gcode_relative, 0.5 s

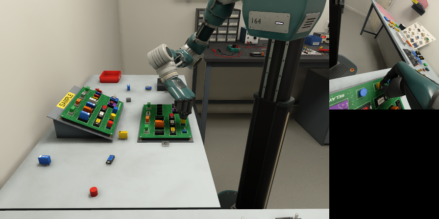R 312 -125 53, 1 1 -100, -9 100 1, 0, tips 14 39 124, 17 51 125, 6 44 69, -10 41 61, -22 40 56. Base. Camera 876 420 456, -59 -68 -44, -76 65 1

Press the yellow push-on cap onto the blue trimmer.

G91 G1 X1.4 Y-0.1 Z13.2 A0.0 B0.1 C0.0 S0.6
M100 (thumb) 0.9 6.3 -2.8
M100 (index) 0.5 -4.9 -3.2
M100 (middle) 0.0 0.0 -2.3
M100 (ring) 0.1 -0.3 -1.9
M100 (little) 0.5 -0.1 -1.5
